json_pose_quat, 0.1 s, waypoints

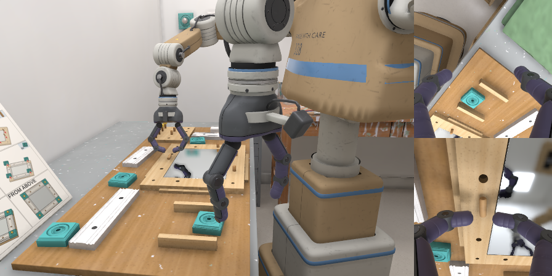R 457 -187 49, 5 21 -98, -96 26 1, 22, tips 0 -19 130, 0 19 130. L 356 349 170, 0 0 -100, 91 41 0, 80, tips 0 48 146, 0 -48 146. Base. Camera 465 691 374, -14 -94 -30, -99 16 -3
{"right": {"position": [0.457, -0.187, 0.049], "rotation": [0.083, -0.603, 0.790, 0.067], "gripper": 0.022, "thumb": [0.000, -0.019, 0.130], "index": [0.000, 0.019, 0.130]}, "left": {"position": [0.356, 0.349, 0.170], "rotation": [0.001, 0.545, 0.838, -0.002], "gripper": 0.080, "thumb": [0.000, 0.048, 0.146], "index": [0.000, -0.048, 0.146]}, "base": [0.000, 0.000, 0.000]}

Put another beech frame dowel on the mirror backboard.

{"right": {"position": [0.456, -0.188, 0.033], "rotation": [0.087, -0.599, 0.794, 0.061]}, "left": {"rotation": [0.000, 0.549, 0.836, 0.000], "gripper": 0.079, "thumb": [0.000, 0.049, 0.146]}, "base": [0.000, 0.000, -0.001]}
